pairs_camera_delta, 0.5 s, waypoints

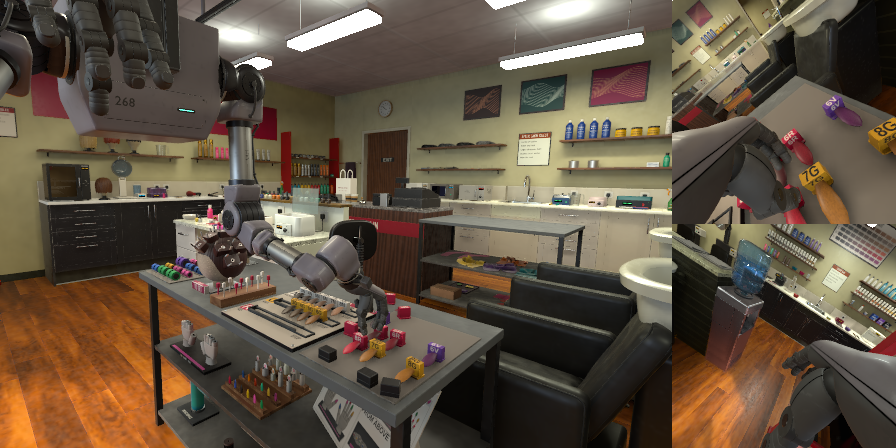R -182 -114 304, 12 98 17, 74 3 -67, 96, tips 15 -12 123, 26 105 124, 5 106 125, -16 106 122, -40 102 103. L 88 257 894, -1 99 13, -73 8 -68, 32, tips 15 -23 124, 23 -71 126, 5 -70 125, -11 -40 66, -27 -38 59. Base. Camera 431, 1 -99 -13

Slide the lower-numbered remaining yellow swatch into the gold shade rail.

R: position x=+0 y=+0 z=+0 rotation rx=+0.1 ry=+0.0 rz=+0.0 | L: position x=+16 y=+11 z=-20 rotation rx=-0.1 ry=+0.5 rz=+0.2 grip=+1 thumb thumb_x=+0 thumb_y=+1 thumb_z=+0 index index_x=+0 index_y=+0 index_z=-1 middle middle_x=+0 middle_y=+0 middle_z=+0 ring ring_x=+0 ring_y=+0 ring_z=-1 little little_x=+0 little_y=+0 little_z=+0 | base forward=+0 left=+0 turn_left=+0.0
